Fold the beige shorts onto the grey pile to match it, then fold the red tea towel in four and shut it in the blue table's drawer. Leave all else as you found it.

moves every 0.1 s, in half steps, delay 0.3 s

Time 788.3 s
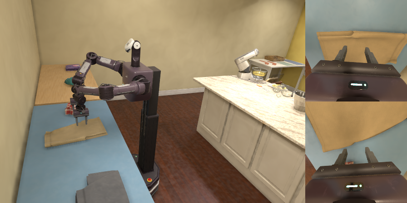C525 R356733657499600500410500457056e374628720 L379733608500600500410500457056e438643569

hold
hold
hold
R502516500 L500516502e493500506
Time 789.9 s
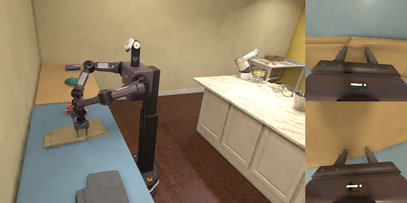C525 R356761652500600500410500456056e371646710 L378761608501600500410500456056e435656576

hold
hold
L502500500
R502502500 L502504500
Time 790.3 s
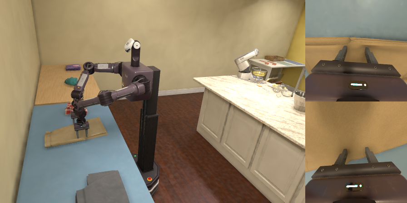C525 R356763652500600500410500456056e371648710 L378763608500600500410500456056e435657577

R502504500 L502506501
R502504501 L502506501
R502504501 L502508500
R502504501 L502508500
R502506500 L502508501
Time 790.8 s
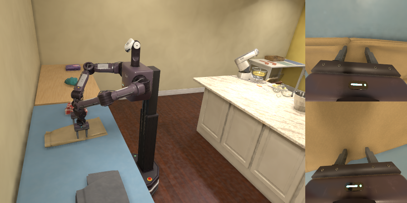C525 R356764652500600500410500456056e371648710 L378764608500600500410500456056e435657577

R502506500
hold
R502506500
hold
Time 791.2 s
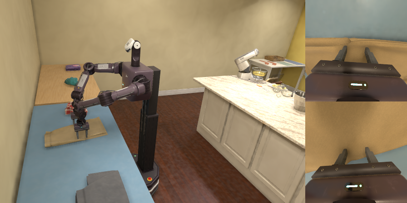C525 R356765652500600500410500456056e371649709 L378765608500600500410500456056e434658577

hold
hold
R502506501
hold
L502506500
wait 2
R502506501500500500490 L502506501500500500490
R502504501500500500490 L502508501500500500490
R502506501500500500490 L502508500500500500490
L504506499500500500490
R502506501500500500490 L504506499500500500490
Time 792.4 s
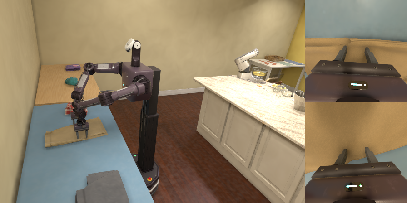C525 R356765652500600500410500456056e371649709 L378765608500600500410500456056e434658577

R502504501500500500490 L504508499500500500490
R502506501500500500490 L504508499500500500490
R502506501500500500490
R502506501500500500490 L504508499500500500490
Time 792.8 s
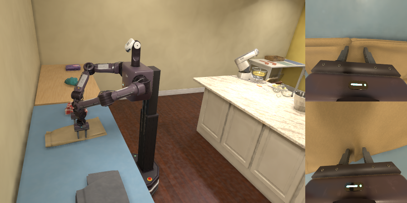C525 R356765652500600500410500456037e371649709 L378765608500600500410500456046e434658577

R500506502500500500490 L504508499500500498490
R500506502500500500490 L504508499500500498490
R500506502500500500490
R500506502500500500493 L504508499500500500490
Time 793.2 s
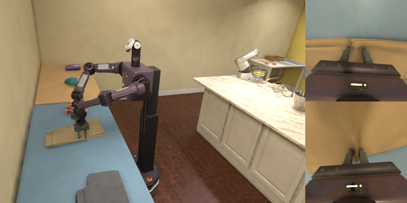C525 R356765652499600500410499456019e371649709 L378765608499600500410500456037e435658577

R500508502500500500494 L504510499500500500490
R503506503500500500495 L506508499500500500490
R503506503500500500495 L506508499500500498491
L506510499500500498493
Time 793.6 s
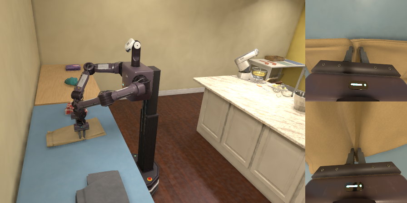C525 R356764652499600500410499456009e371649709 L378765608499600500410499456019e434658577

L506510499500500498494
L506508499
hold
hold
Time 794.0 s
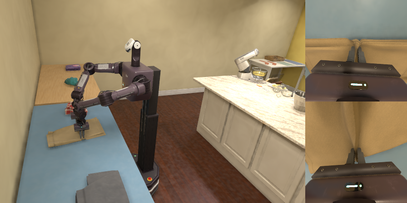C525 R356764652499600499410499455008e371649710 L378765608500600500410500456008e435658577

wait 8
R502508501
hold
hold
hold
R503506503
hold
hold
R502490501 L506492499500498500500
R502472501 L506474499
R502452501499502502500 L503454497499500502500
R502438501499502504500 L504440499
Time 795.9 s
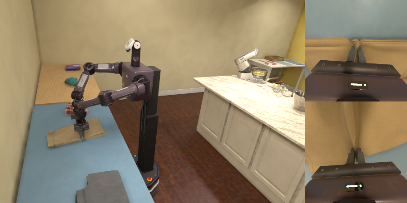C525 R356764652500600500411499455008e371649710 L378764608500600500410500456008e434658577

R502434501499500504500 L504434501497500503500
R502434500 L504434501497500503500
R500436498499500502500e502466510 L500436498499500502500
R498438499499500504500e504462507 L498436499499500502500
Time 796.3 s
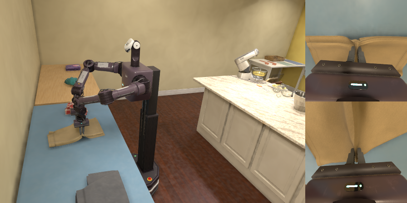C525 R356753652498600499410497456008e371644714 L378754608498600499410498456008e436653574

R497438497499500504500 L497436497497500505500e503456497
R495436497498500507500 L495436497498500507500e502444501
R493436498496500507500 L495436497498500507500e504452501
R493436498496502507500 L495436495498500507500e507450502
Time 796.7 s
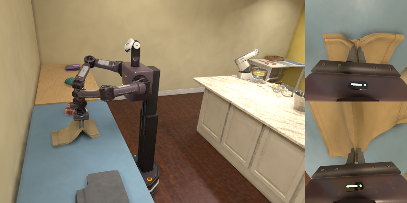C525 R356739652495600498410495456008e371635717 L377739608495600497411495456008e438646571

R493436496498502507500 L493438496498500507500e506448507
R492436494498500507500 L493438496495500505500e506458507
R493436496498500507500 L493438496495500505500e508460506
R495438495498500507500 L493436496498500507500e511450510
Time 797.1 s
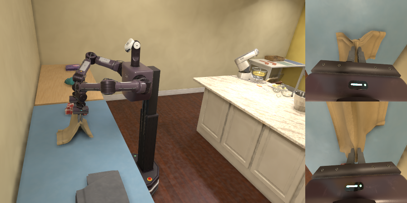C525 R354725651490599495411489457008e373628722 L375725607490599495411489456008e440633570

R495436495498500507500 L495436495498500507500e513454509
R493436496498500507500 L495436495496500507500e510466508
R493436496498500507500 L493436496496500507500e509466510
R493436496498500507500 L492436494497500505500e512454516
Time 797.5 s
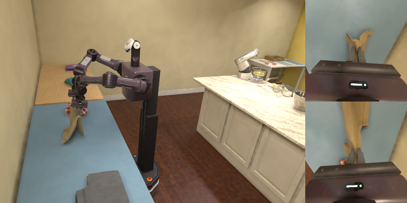C525 R352711650485599493411483457008e375622724 L373711606485599493412483456008e442622572

R493436496498500507500e516462500 L493436496497500505500e514458515
R493438496498500507500e520460499 L493438496498500507500e513470511
R497452497497500505500e514474499 L497452497497500505500
R500468498 L500468498497500503500
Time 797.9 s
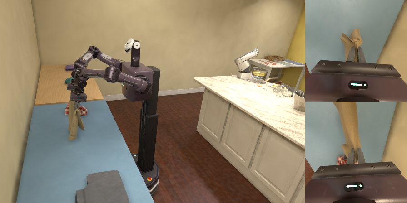C525 R349697649480598491412478457008e377615726 L371697604481598490413478457008e446613573

R500484498499500502500 L500484500499500502500
hold
hold
hold
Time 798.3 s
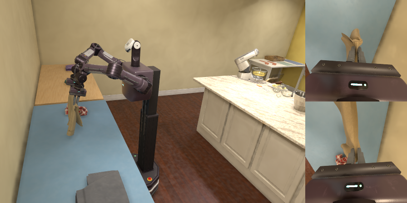C525 R348688648478597489413475458008e381609727 L370688604478597488413475457008e448607575

L504498499
hold
R504498501
hold
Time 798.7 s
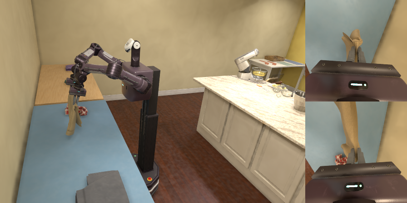C525 R348688648477597489413475458008e381609727 L370688604478597489413475457008e449607575

hold
hold
hold
hold
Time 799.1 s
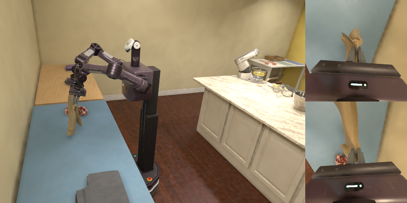C525 R348688648477597489413475458008e381609727 L370688604478597489413475457008e449607575

hold
hold
hold
hold
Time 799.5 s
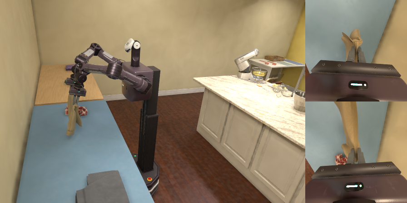C525 R348688648477597489413475458008e381609727 L370688604478597488413475457008e449607575

hold
hold
hold
hold
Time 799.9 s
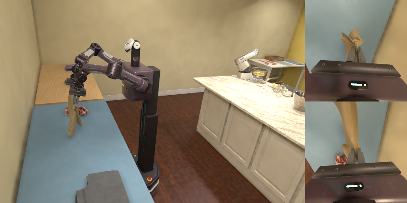C525 R348688648477597489413475458008e381609727 L370688604478597489413475457008e449607575

hold
hold
hold
hold
